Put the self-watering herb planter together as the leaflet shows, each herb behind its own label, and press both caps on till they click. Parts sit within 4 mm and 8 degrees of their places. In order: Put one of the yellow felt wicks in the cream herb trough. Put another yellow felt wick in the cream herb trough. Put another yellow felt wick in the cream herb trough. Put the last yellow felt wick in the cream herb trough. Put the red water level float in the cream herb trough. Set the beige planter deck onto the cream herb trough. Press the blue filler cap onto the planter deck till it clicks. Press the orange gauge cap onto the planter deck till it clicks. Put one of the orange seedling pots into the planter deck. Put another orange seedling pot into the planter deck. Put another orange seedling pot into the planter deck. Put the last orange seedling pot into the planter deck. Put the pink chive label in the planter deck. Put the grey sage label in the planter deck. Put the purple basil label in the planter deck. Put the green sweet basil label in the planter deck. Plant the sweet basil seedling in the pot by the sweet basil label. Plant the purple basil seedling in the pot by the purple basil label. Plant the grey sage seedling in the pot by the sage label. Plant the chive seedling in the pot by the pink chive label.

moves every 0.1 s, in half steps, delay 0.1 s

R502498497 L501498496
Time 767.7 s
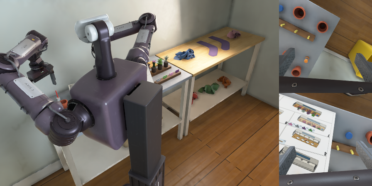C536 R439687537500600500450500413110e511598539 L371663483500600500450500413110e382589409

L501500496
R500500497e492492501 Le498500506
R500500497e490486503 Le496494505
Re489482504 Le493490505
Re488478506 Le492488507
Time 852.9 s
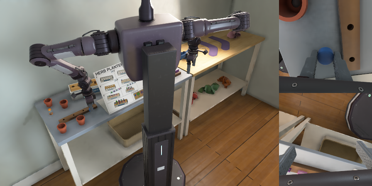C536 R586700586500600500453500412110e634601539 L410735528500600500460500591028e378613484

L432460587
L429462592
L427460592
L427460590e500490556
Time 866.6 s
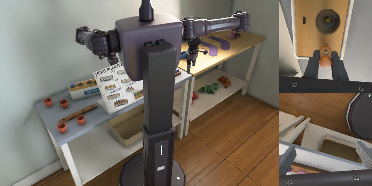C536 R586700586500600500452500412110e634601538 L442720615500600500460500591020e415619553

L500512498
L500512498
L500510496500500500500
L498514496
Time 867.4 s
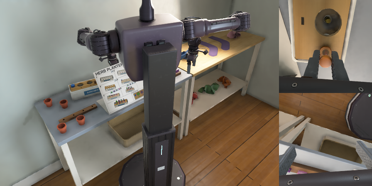C536 R586700586500600500453500412110e634601539 L442722615500600500460500591020e417621554

L498500496
L498498496
hold
hold
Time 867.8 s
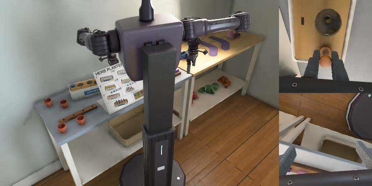C536 R586700587500600500452500412110e634601539 L442722615500600500460500592020e416620554

L500498496500500500522
hold
hold
hold
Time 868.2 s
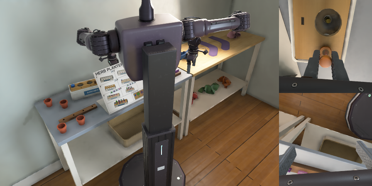C536 R586700586500600500452500412110e634601538 L442722615500600500460500591020e416620554

hold
hold
hold
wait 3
L491482489500500500532
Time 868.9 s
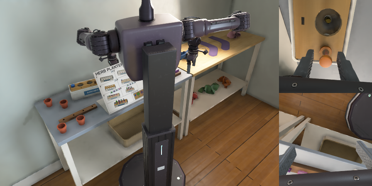C536 R586700586500600500452500412110e634601538 L442722615500600500460500592042e416620554

L480468477
L458474455
L437488431
L419494416e421484432
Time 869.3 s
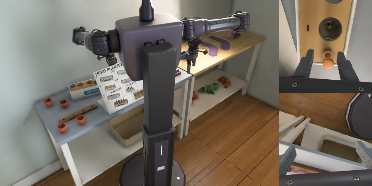C536 R586700586500600500453500412110e634601538 L438718610500600500460500591042e409618549

L411496409e424478426
L409496405
L413498404
L413500404
